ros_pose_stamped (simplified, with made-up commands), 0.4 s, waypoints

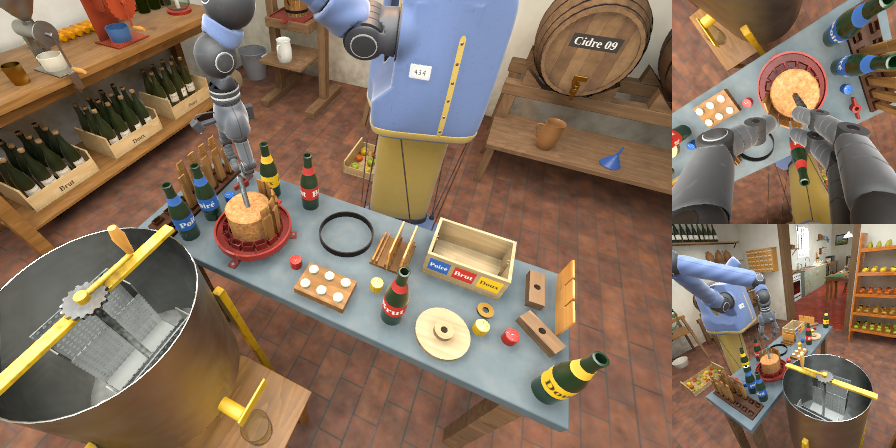R 618 -474 308, -1 -1 -100, -75 -66 2, 18, tips 0 -21 177, 15 20 178, -15 20 178. Base. Camera 1216 -144 824, -65 -10 -75, -17 99 1
pose: {position: {x: 0.6185, y: -0.4735, z: 0.3076}, orientation: {x: 0.910, y: -0.414, z: -0.003, w: 0.009}}
gripper: {position: 0.0183}
thumb: {thumb_x: 0.0000, thumb_y: -0.0211, thumb_z: 0.1767}
index: {index_x: 0.0152, index_y: 0.0197, index_z: 0.1781}
middle: {middle_x: -0.0152, middle_y: 0.0195, middle_z: 0.1779}
base: {forward: 0.0000, left: 0.0000, turn_left: 0.000}

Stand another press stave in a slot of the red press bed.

pose: {position: {x: 0.5702, y: -0.5654, z: 0.3094}, orientation: {x: 0.720, y: -0.694, z: -0.007, w: 0.010}}
gripper: {position: 0.0185}
index: {index_x: 0.0152, index_y: 0.0199, index_z: 0.1781}
middle: {middle_x: -0.0152, middle_y: 0.0197, middle_z: 0.1778}
base: {forward: 0.0001, left: 0.0001, turn_left: 0.000}
